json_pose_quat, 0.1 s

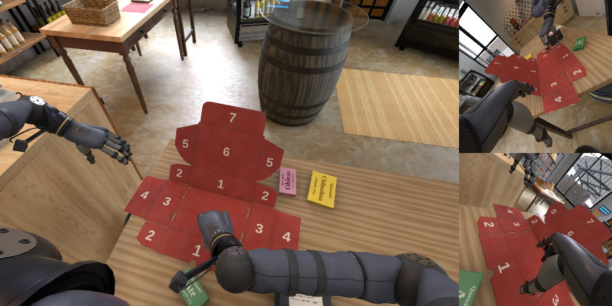R 312 156 891, 14 13 -98, 73 66 19, 61, tips 15 -4 124, 15 100 126, 6 44 74, -10 40 66, -21 39 60. L 398 525 946, 4 -16 -99, -25 96 -16, 96, tips 15 12 123, 21 -106 124, 4 -106 125, -13 -107 122, -28 -104 102. Base. Head 20 50. Camera 124 27 1494, 60 22 -77, 34 -94 0
{"right": {"position": [0.312, 0.156, 0.891], "rotation": [0.037, 0.404, 0.910, 0.089], "gripper": 0.061, "thumb": [0.015, -0.004, 0.124], "index": [0.015, 0.100, 0.126], "middle": [0.006, 0.044, 0.074], "ring": [-0.010, 0.040, 0.066], "little": [-0.021, 0.039, 0.060]}, "left": {"position": [0.398, 0.525, 0.946], "rotation": [0.011, -0.125, 0.989, -0.080], "gripper": 0.096, "thumb": [0.015, 0.012, 0.123], "index": [0.021, -0.106, 0.124], "middle": [0.004, -0.106, 0.125], "ring": [-0.013, -0.107, 0.122], "little": [-0.028, -0.104, 0.102]}, "base": [0.000, 0.000, 0.000], "head": [0.349, 0.872]}

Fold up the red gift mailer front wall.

{"right": {"position": [0.298, 0.148, 0.883], "rotation": [0.034, 0.467, 0.881, 0.071], "gripper": 0.045, "thumb": [0.015, 0.008, 0.117], "index": [0.015, 0.088, 0.123]}, "left": {"position": [0.392, 0.474, 0.942], "rotation": [0.010, -0.103, 0.993, -0.062], "middle": [0.004, -0.107, 0.126]}}
